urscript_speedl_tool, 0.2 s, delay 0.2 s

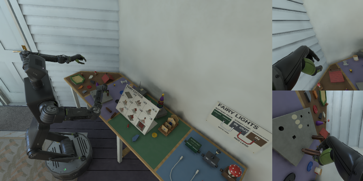R -222 1206 1193, 56 77 32, -58 8 81, 5, tips 17 33 124, 16 60 125, 6 45 62, -10 43 56, -22 42 51. L -476 974 1380, 64 74 21, -51 61 -60, 8, tips 15 -30 124, 15 -63 126, 6 -44 74, -10 -40 66, -21 -39 60. Base. Camera 2102, 5 70 71, 100 -7 0

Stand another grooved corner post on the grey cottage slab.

speedl(in_tool([-0.001, 0.000, 0.006, 0.00, 0.00, 0.00]), a=5) # right
rq_move(255) # right
set_thumb([0.000, 0.000, 0.000]) # right
set_index([0.000, 0.000, 0.000]) # right
set_middle([0.000, 0.000, 0.000]) # right
set_ring([0.000, 0.000, 0.000]) # right
set_little([0.000, 0.000, 0.000]) # right
speedl(in_tool([0.000, 0.000, 0.000, 0.00, 0.00, 0.00]), a=5) # left
rq_move(233) # left
set_thumb([0.000, 0.000, 0.000]) # left
set_index([0.000, 0.000, 0.000]) # left
set_middle([0.000, 0.000, 0.000]) # left
set_ring([0.000, 0.000, 0.000]) # left
set_little([0.000, 0.000, 0.000]) # left
set_base([0.000, 0.000, 0.00])
